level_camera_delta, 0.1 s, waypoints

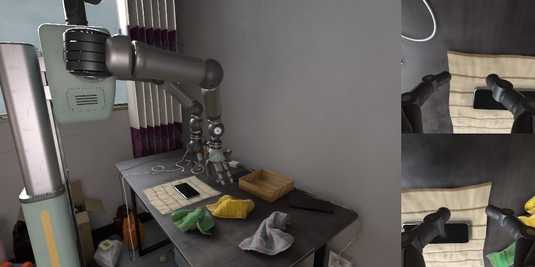R 45 452 968, -7 100 -5, 56 0 -83, 46, tips 0 -33 145, 23 103 129, 0 31 146, -23 101 131. L -45 450 1114, -7 100 -5, 50 -1 -87, 46, tips 0 33 145, 23 -103 129, 0 -30 147, -23 -103 129. Base. Camera 1255, -1 23 97, 100 4 0

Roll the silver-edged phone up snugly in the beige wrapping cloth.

R500506500500500500501t500500500i500500500m500500500r500502498 L500506500500499500501t500500500i500499499m500500500r500499499 B500500500
